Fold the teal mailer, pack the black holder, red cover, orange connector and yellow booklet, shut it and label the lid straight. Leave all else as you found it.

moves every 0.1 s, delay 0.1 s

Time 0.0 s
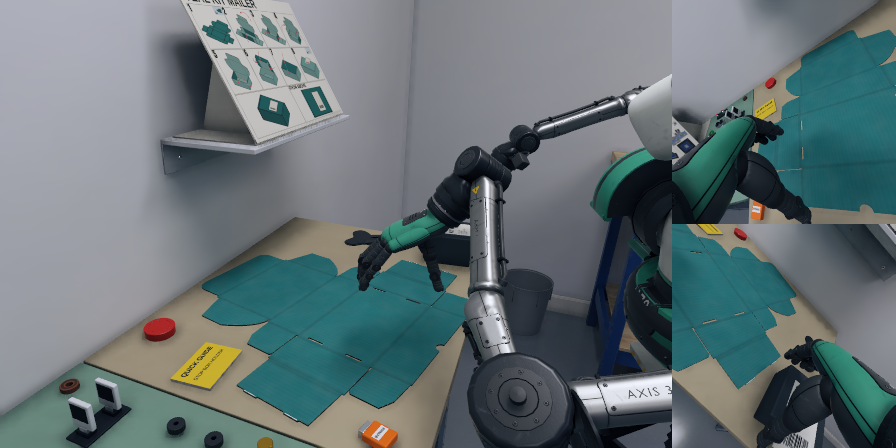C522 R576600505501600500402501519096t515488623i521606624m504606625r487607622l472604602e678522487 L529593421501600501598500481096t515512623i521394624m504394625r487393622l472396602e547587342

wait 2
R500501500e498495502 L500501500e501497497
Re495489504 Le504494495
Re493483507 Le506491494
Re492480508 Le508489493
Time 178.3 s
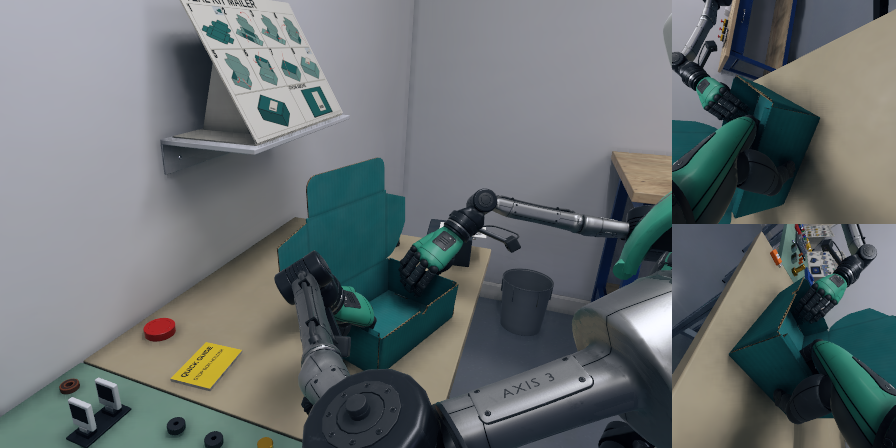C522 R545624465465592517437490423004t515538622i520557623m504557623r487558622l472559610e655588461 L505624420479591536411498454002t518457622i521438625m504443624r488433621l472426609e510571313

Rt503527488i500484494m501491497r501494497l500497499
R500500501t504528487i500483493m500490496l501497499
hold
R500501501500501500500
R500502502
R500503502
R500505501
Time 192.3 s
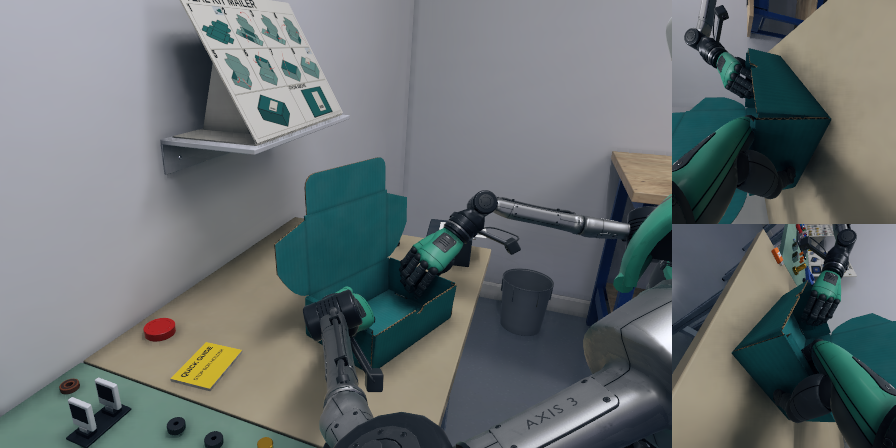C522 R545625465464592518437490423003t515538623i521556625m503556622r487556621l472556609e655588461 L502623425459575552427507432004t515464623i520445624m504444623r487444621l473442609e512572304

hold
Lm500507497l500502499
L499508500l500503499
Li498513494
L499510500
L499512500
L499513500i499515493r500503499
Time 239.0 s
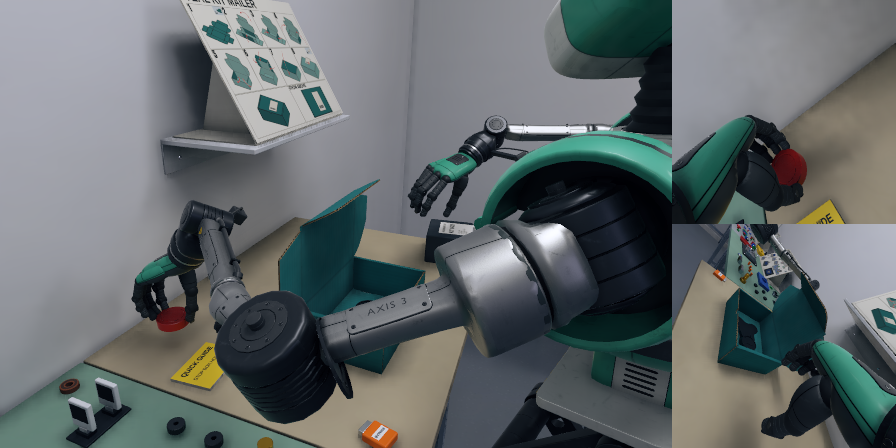C522 R556590493468595498426473439076t515501625i521592626m504593626r487593622l472594608e668545489 L435613427500600501592500460049t516487624i522424625m504422626r487430621l473429610e488571336

L551486468501496493500
L550485467500495493500t499477496i499512498r501501500
L550485466499495492500
L550486466498495492500
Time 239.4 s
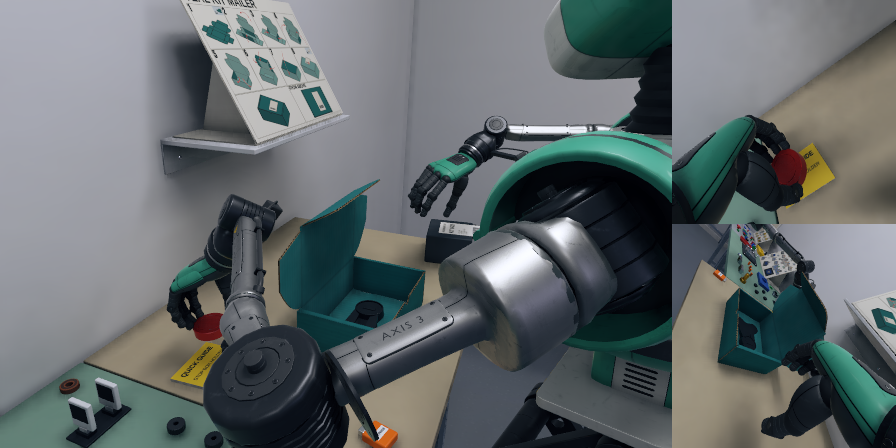C522 R556590493468595498426473439076t515501625i521592626m504593626r487593622l472594608e668545489 L455608414508600503594493466049t515487624i521424625m504422626r488430621l473429610e491567320

L550487467496496492500e506479470
L552487470495496493500
L554487475495496493500
L558489485495496494500
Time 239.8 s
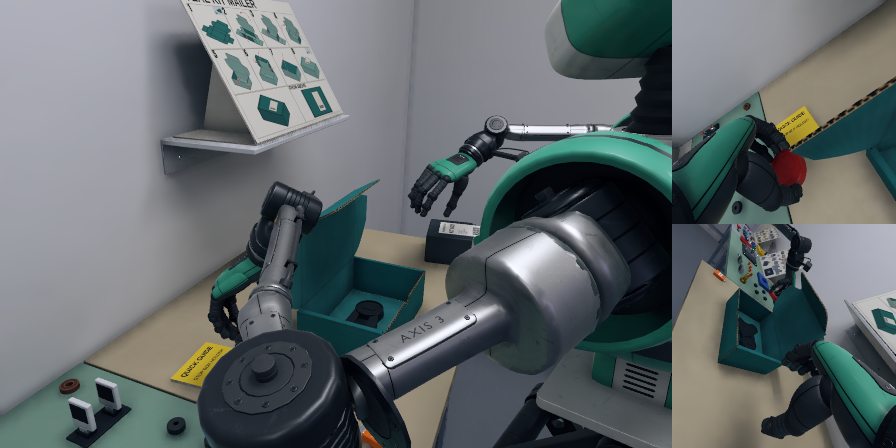C522 R556590493468595498426473439076t515501625i521592626m504593626r487593622l472594608e668545489 L473603403516599499595485471049t515487624i521424625m504422626r488430621l473429610e493561311

L559491497495497495500
L557493513496499497500
L553495527497501499500e486525553
L545499542499504503500e484516565
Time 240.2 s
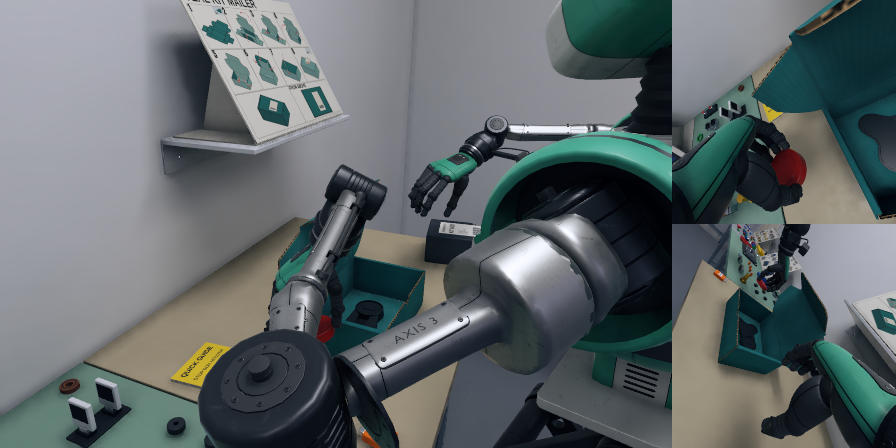C522 R556590493468595498426474439076t515501625i521592626m504593626r487593622l472594608e668545489 L496599403520598495595479475049t515487624i521424625m504422626r488430621l473429610e492563315

L535502551501506506500e485502568
L525506556503508509500e489491563
L517511555505510511500e495490554
L510524546505510510500e501500538
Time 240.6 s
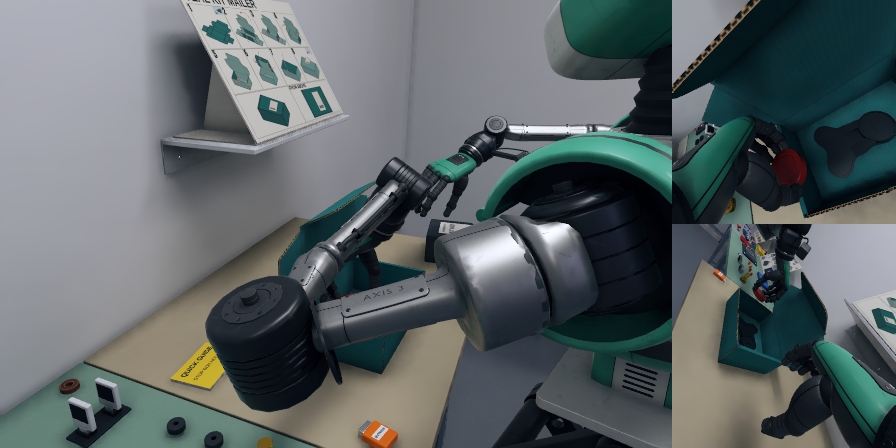C522 R556590493468595498426474439076t515501625i521592626m504593626r487593622l472594608e668546489 L509601423510599495594489467049t515487624i521424625m504422626r488430621l473429610e486566341

L505538534505507508500e505512522
L501548518503504504500e507518507
L500550506e507519498
L499540500e505515494
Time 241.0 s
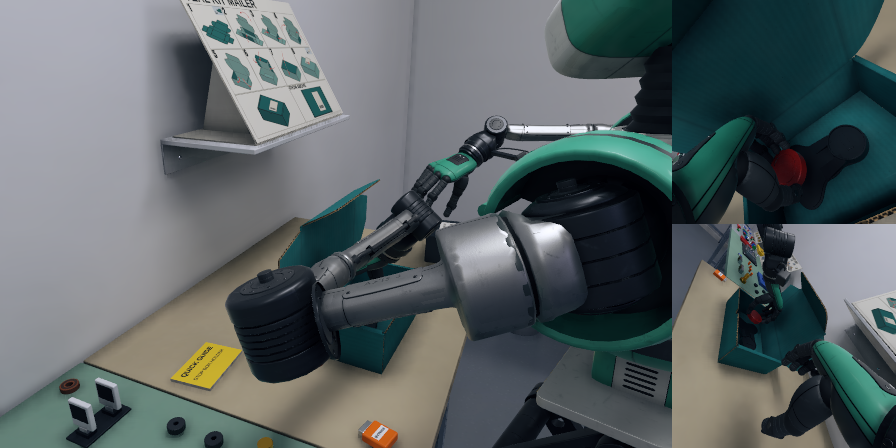C522 R556590493468595498426473439076t515501625i521592626m504593626r487593622l472594608e668545489 L511616436500600499591499458049t515487624i521424625m504422626r488430621l473429610e488568352

L500525499501500500500e503509496
L500510499
hold
Lt501477496r500500501
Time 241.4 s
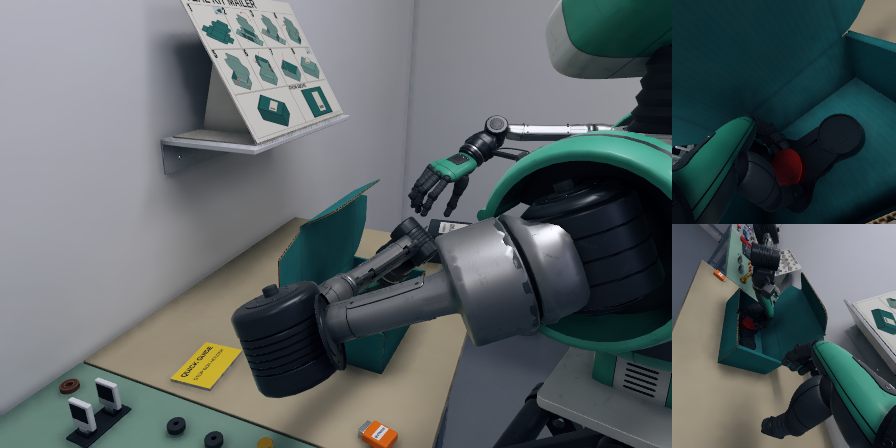C522 R556590493468595498426473439076t515501625i521592626m504593626r487593622l472594608e668545489 L511624436499600500591501458049t515487624i521425625m504422626r488430621l473429610e489572351

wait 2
Lt500488499i500506499m500505499r500501500
Lt499500500i500501500m500501500r500501499
L499503499t500501500i500499500m500499500r500500499l500499500
Lt500501500i500498500m500498500r500499500l500498500
